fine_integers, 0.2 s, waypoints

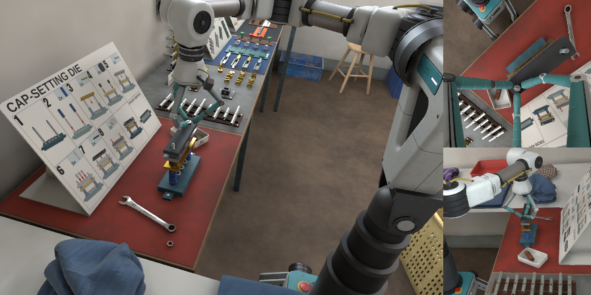R 536 -94 122, 0 0 -100, 94 34 0, 19, tips 0 -16 167, 14 8 167, -14 8 167. Base. Camera 313 574 597, 15 -79 -60, -96 -25 9
53612,-9373,12220,-18021,-25717,-21,1936,0,-1616,16706,1396,784,16714,-1388,808,16702,0,0,0

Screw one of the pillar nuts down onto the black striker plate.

53536,-9354,12181,-18048,-25698,-14,1417,0,-1216,16706,996,584,16714,-988,608,16702,1,16,1
